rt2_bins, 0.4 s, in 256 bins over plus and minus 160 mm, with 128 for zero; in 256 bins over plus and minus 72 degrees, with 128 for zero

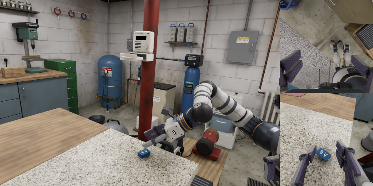R 595 -146 69, 70 -35 -62, -40 -91 6, 53. L 365 220 124, -12 0 -99, 0 -100 0, 120. Camera 756 445 432, -19 -94 -27, -98 18 4

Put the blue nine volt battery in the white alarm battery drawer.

0 123 122 126 135 120 175 149 128 128 128 128 128 128 0
